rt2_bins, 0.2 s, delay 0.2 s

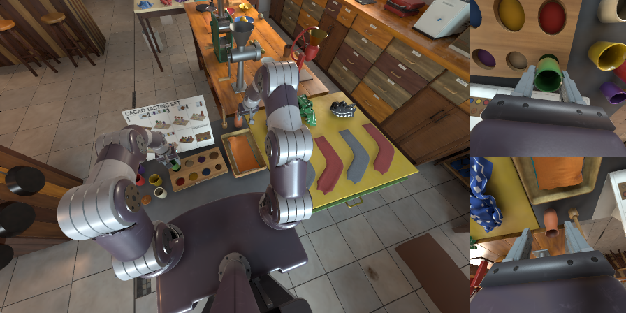R 588 -261 190, 35 -1 -94, 1 100 0, 65. L 474 185 80, 1 0 -100, 2 100 0, 49. Base. Camera 7 -20 845, 47 -14 -87, -30 -96 0

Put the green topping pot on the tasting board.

0 128 128 128 128 128 128 79 128 128 124 128 128 128 135 128 128 128
